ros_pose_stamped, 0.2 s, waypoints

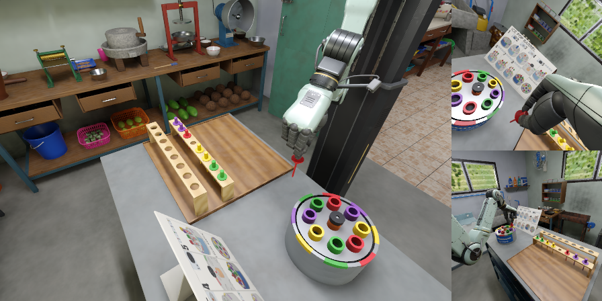R 469 267 254, 0 -1 -100, 94 34 0, 1, tips 20 40 148, 22 67 150, 8 54 76, -14 51 68. Camera 840 594 648, -32 -69 -65, -90 43 0
pose: {position: {x: 0.4691, y: 0.2667, z: 0.2537}, orientation: {x: 0.573, y: 0.819, z: -0.004, w: 0.003}}
gripper: {position: 0.0014}
thumb: {thumb_x: 0.0197, thumb_y: 0.0401, thumb_z: 0.1483}
index: {index_x: 0.0220, index_y: 0.0672, index_z: 0.1500}
middle: {middle_x: 0.0083, middle_y: 0.0541, middle_z: 0.0759}
ring: {ring_x: -0.0135, ring_y: 0.0511, ring_z: 0.0675}

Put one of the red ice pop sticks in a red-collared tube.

pose: {position: {x: 0.4439, y: 0.3136, z: 0.2566}, orientation: {x: 0.566, y: 0.824, z: 0.000, w: -0.002}}
gripper: {position: 0.0002}
thumb: {thumb_x: 0.0211, thumb_y: 0.0495, thumb_z: 0.1458}
index: {index_x: 0.0235, index_y: 0.0568, index_z: 0.1467}
middle: {middle_x: 0.0083, middle_y: 0.0540, middle_z: 0.0758}
ring: {ring_x: -0.0135, ring_y: 0.0512, ring_z: 0.0675}
